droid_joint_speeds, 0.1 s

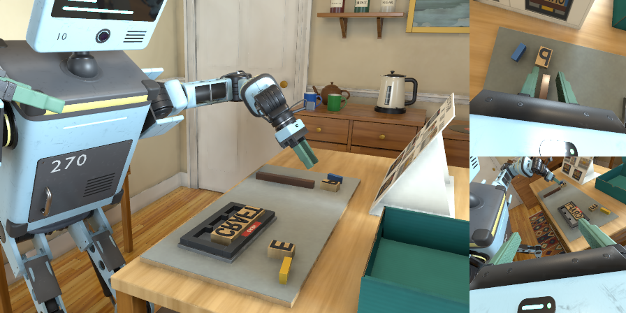R joints 94 56 -16 107 -47 88 -22, 415 -236 330, -1 91 -41, 100 -3 -9, 110. L joints 153 84 -121 123 -119 68 59, 518 445 87, 60 16 -78, 24 -97 -1, 34. Torso joints 357. Base. Camera 1055 -506 426, -62 72 -29, 76 66 1

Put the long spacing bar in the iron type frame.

[0.00, 0.01, 0.01, 0.01, 0.01, 0.00, 0.00, 0.00, -0.31, -0.12, -0.10, -0.13, -0.28, -0.30, 0.21, 0.69, 0.000, 0.000, 0.000, 0.00]
